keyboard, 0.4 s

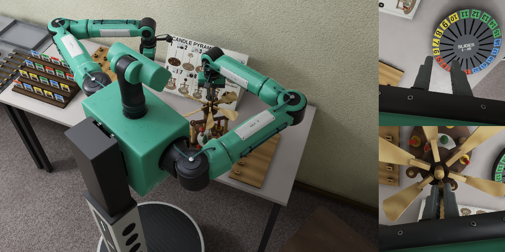R 84 1183 1139, 0 100 -4, -100 0 6, 7. L -185 1197 1361, 0 100 0, -4 0 -100, 28. Base. Camera 1473, -1 77 64, 100 1 0

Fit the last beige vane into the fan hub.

R> d1 f9 x7
